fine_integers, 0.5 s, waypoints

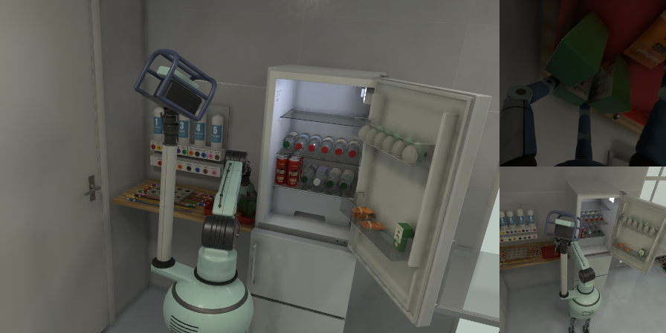R 720 241 77, 48 0 -88, -13 99 -7, 97, tips 0 -45 148, 97 56 127, -7 9 148. Base. Camera -1060 -616 925, 85 42 -31, 46 -89 7
72043,24095,7654,-1927,26322,-531,9675,0,-4525,14795,9728,5624,12690,-746,876,14758,0,0,0

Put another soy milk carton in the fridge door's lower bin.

69425,25542,26929,-2309,25992,-273,8184,0,-3507,14629,9760,5636,12646,-316,-248,14346,-3,3,4
